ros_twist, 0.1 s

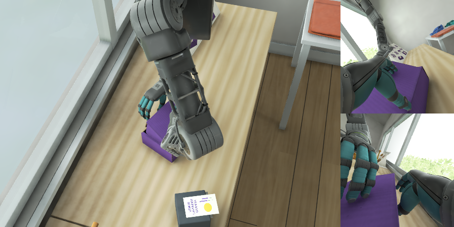R 123 1 101, 13 50 -86, 61 64 46, 48, tips 8 17 124, 21 79 126, 4 79 125, -13 80 122. L -2 34 111, -5 -46 -89, -9 88 -46, 93, tips 20 9 124, 21 -99 125, 4 -99 125, -12 -100 122. Base. Camera -102 1045 1455, 9 -61 -78, -99 -12 -2

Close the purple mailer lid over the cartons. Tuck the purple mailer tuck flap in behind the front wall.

right_twist: {linear: {x: -0.003, y: 0.005, z: 0.000}, angular: {x: 0.00, y: 0.00, z: 0.00}}
right_gripper: {position: 0.048}
right_thumb: {thumb_x: 0.014, thumb_y: -0.003, thumb_z: -0.005}
right_index: {index_x: 0.000, index_y: 0.000, index_z: 0.000}
right_middle: {middle_x: 0.000, middle_y: 0.000, middle_z: 0.000}
right_ring: {ring_x: 0.000, ring_y: 0.000, ring_z: 0.000}
left_twist: {linear: {x: 0.004, y: -0.019, z: -0.029}, angular: {x: 0.55, y: 0.05, z: -0.02}}
left_gripper: {position: 0.079}
left_thumb: {thumb_x: -0.012, thumb_y: -0.008, thumb_z: -0.002}
left_index: {index_x: 0.000, index_y: 0.000, index_z: 0.000}
left_middle: {middle_x: 0.000, middle_y: 0.000, middle_z: 0.000}
left_ring: {ring_x: 0.000, ring_y: 0.000, ring_z: 0.000}
cmd_vel: {linear: {x: 0.000, y: 0.000}, angular: {z: 0.00}}
